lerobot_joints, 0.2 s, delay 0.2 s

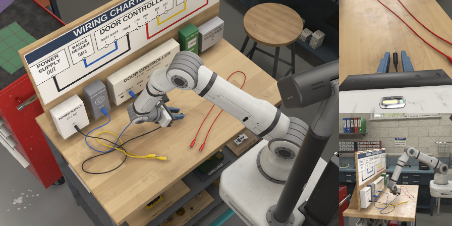R joints -28 58 98 -42 70 -21, 514 84 27, -13 -79 -60, -99 16 0, 26. Torso joints 580. Base. Camera -303 753 1517, 46 -35 -81, -63 -77 -3
{"j1.pos": -28.3, "j2.pos": 57.7, "j3.pos": 97.6, "j4.pos": -42.3, "j5.pos": 69.8, "j6.pos": -20.6, "grip.pos": 24, "t1.pos": 580.0, "forward.pos": 0.0, "left.pos": 0.0, "turn_left.pos": 0.0}

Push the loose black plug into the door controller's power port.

{"j1.pos": -28.2, "j2.pos": 59.0, "j3.pos": 96.9, "j4.pos": -42.6, "j5.pos": 69.2, "j6.pos": -20.0, "grip.pos": 23, "t1.pos": 580.0, "forward.pos": -0.1, "left.pos": 0.0, "turn_left.pos": 0.0}
